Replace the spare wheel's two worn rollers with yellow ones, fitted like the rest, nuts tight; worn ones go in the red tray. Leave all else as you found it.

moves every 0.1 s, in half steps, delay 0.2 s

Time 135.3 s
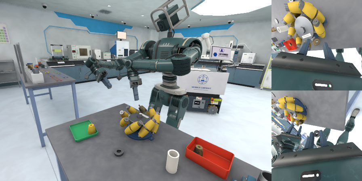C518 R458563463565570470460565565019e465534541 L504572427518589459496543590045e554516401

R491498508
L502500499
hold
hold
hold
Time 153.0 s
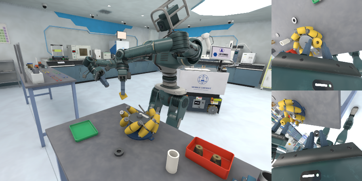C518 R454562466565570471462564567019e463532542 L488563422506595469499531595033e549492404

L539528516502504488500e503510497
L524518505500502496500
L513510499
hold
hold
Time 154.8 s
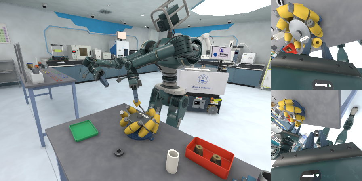C518 R454562466565570471462564567019e463532542 L505575427518593468511530595033e552497401

L526526489
L524524490
L518520492
L513514494
L509510496
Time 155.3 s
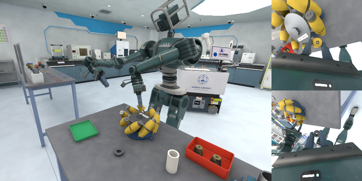C518 R454562466565570471462564567019e463532542 L512582424518593468511530595033e556500399

L506506498
hold
hold
L502502499500500500512
hold
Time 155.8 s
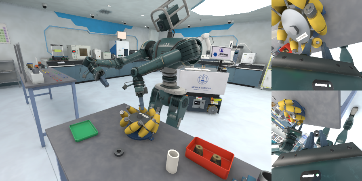C518 R454562466565570471462564567019e463532542 L514584423518593469511530595033e558501398

hold
hold
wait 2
L494494502
R502500499 L487488506
R508500494498498501500 L480476509
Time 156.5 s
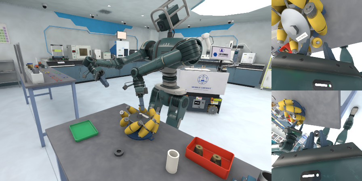C518 R454562466565570471462564567019e463532542 L514585423518593469511530595045e558501398

R516504487 L473466509
R532506473496496502500 L478458501501502506500
R547508462493492503500 L488452488501504513500
R561512450491490504500 L507448466504506520500
R571514441489488505500 L524446448505508526500
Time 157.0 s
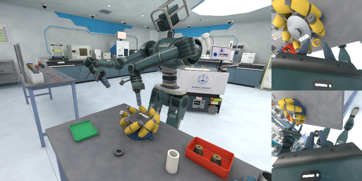C518 R458563463565570471460565565019e464533541 L509577424516594468511530595045e556498399

R575514437489488505500e529522461 L536446437506510530500
R575514437489488505500 L541446434507510532500
R575514437489488505500 L539450440506508530500
R576514439488490507500 L532458447505508526500
R576516439487490506500 L523472462503506518500
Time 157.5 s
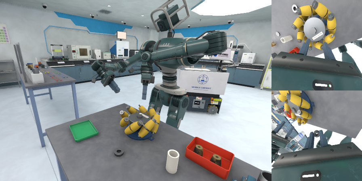C518 R477567447566570471451569554019e471538532 L515563410490596473511528595045e585493390

R572516440489488505500 L512484477502502510500
R568518445491490504500 L505492491
R558516453493492503500 L503498497500500500500
R544516466494494502500
R531514476496498502500
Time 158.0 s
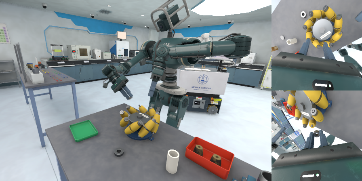C518 R497571431565570471442571541019e480539520 L520555402474594477511526596045e606495391

R519510488
R509506496
hold
R500502500
hold
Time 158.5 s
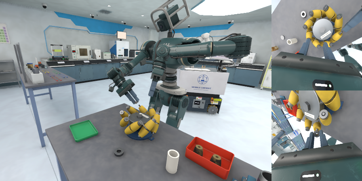C518 R505574425565570471440571537019e484540515 L520555401475594477511527596045e606495391

R500500500
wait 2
R502500499500498500500
R502502499
R506506498
R507510497
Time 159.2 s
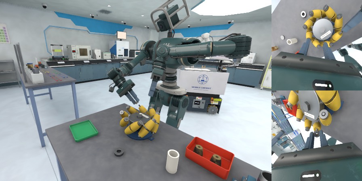C518 R505575425565570471440571537019e485540515 L520555401475594477511527596045e606495391

R509512496501500502500
R511512495
R511512495
R507510497
R506506498
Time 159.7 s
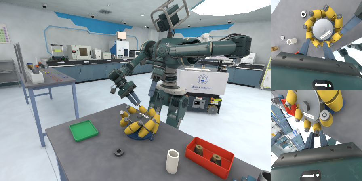C518 R508577424565571471439570537019e486540514 L520555401475594477511527596045e606495391

R504504498
hold
hold
R502502499524526490500
R502502499548552479500
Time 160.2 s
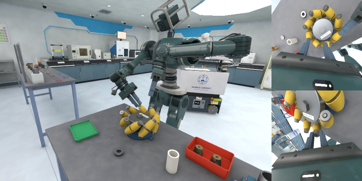C518 R509578424565571471439571537019e487541513 L520555402475594477511527596045e606495391

R502502499560568472500e507508501
R502502499567574469500
R502502499572578469500
R503502501572578469500
R503502501571578467500
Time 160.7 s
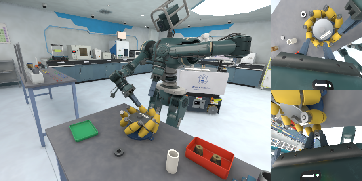C518 R509579424565571471489546588019e488541513 L520555402475594477511527596045e606495391

R503502501571578467500 L500500500
R503502501572578469500
R503502501572578469500
R503502501571578467500e508510499
R503502501571578467500
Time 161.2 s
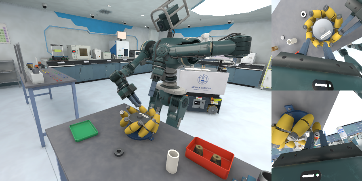C518 R509579424565571471554484583019e488542513 L520555402475594477511527596045e606495391

R504500498573580468500
R504500498572578469500
R504500498571578467500
R504500498571578467500
R504500498572578469500
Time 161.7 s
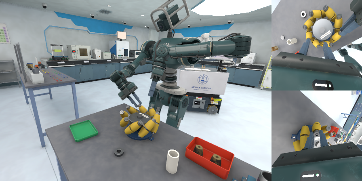C518 R509579424565571471571431490019e489543513 L520555402475594477511527596045e606495391

R504500498572578469500
R504502498571578467500e510506498
R504502498571580467500
R504502498572578469500
R502502499571578467500
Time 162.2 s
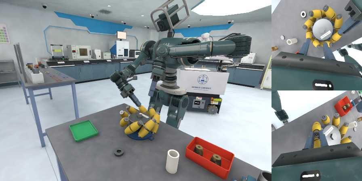C518 R509578424565570471512453413019e490544513 L520555402475594477511527596045e606495391

R501502497571578467500
R501502497572578469500
R502502499572578469500e511508495
R502502499569576468500
R502502499565572470500
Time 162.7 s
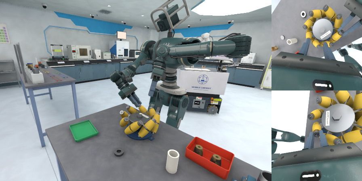C518 R509578424565571471446515417019e491544512 L520555402475594477511527596045e606495391

R502502499555560476500
R502502499533536486500
R502502499511512495500
hold
hold
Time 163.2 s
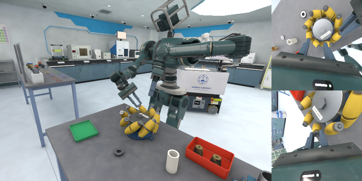C518 R509578423565571471424561478019e493545512 L520555402475594477511527596045e606495391

R502502499500500500510
hold
hold
hold
R500500500494494502500
R500500500471468513500
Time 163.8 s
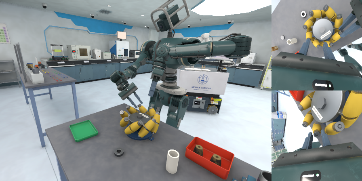C518 R509579423565571471424561478029e493545512 L520555401475594477511527596045e606495391

R500500500443438525500
R498500501433426531500
R500500500429424533500
R500500500428422531500
R500498500428420531500
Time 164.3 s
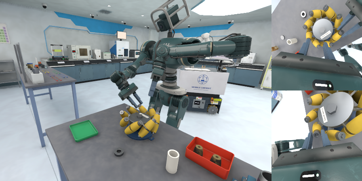C518 R509579423565571471434533433029e492545512 L520555402475594477511527596045e606495391

R498500501429422533500
R500500500429424533500e501502502
R500500500430424530500
R501500502430422530500
R498500501429422533500
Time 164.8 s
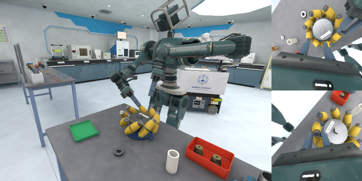C518 R509579423564571471499462407029e491544513 L520555402475594477511527596045e606495391

R500502500429422533500
R500500500428422531500
R500500500428422531500
R500500500428422531500
R499500498428422531500
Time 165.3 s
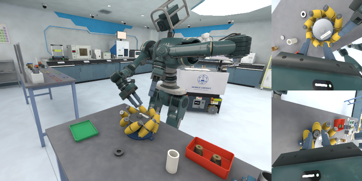C518 R509579424565571471565429473029e490543513 L520555402475594477511527596045e606495391

R499500498427422534500
R500500500429424533500
R498500501429422533500e502502499
R500500500430422530500
R502500499428420531500
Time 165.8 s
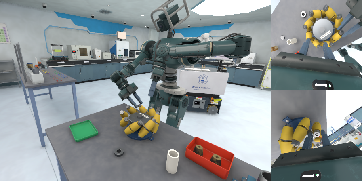C518 R509579423564571471567466566029e488542513 L520555402475594477511527596045e606495391

R500500500435428530500
R498500501460456519500
R500500500485484506500
hold
R500500500500500500480
